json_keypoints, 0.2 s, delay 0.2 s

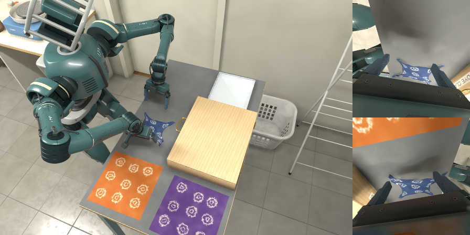R 379 -109 58, -1 28 -96, -100 -8 -1, 110. L 343 106 58, -6 -29 -95, 99 -12 -2, 110. Base. Camera 827 -661 1091, -27 55 -79, 92 38 -5
{"right": {"points": [381.1, -142.7, 173.1, 444.1, -103.7, 58.4, 314.6, -114.4, 57.3]}, "left": {"points": [349.9, 140.9, 172.3, 407.4, 97.9, 56.2, 278.4, 113.6, 59.3]}, "base": [0.0, 0.0, 0.000]}

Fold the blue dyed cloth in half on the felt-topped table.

{"right": {"points": [369.6, -146.9, 171.8, 434.9, -111.8, 57.2, 304.9, -112.3, 56.7]}, "left": {"points": [358.1, 144.7, 170.1, 417.4, 105.3, 53.7, 287.6, 110.5, 58.4]}, "base": [0.1, 0.0, 0.000]}
